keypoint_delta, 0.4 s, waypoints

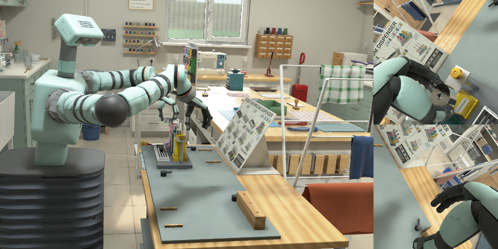R 51 358 1442, 0 100 1, 87 0 50, 52, tips 13 7 104, 20 72 105, 5 72 106. L -62 415 1778, 0 100 0, -100 0 9, 28, tips 13 -18 104, 20 -59 105, 5 -58 105. Base. Camera 631, 1 24 97, 100 -5 0

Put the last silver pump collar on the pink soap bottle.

R499499503497501496505501501t500500500i500501500m500500500 L533486647512499490479501522t501484496i499508498m500507497
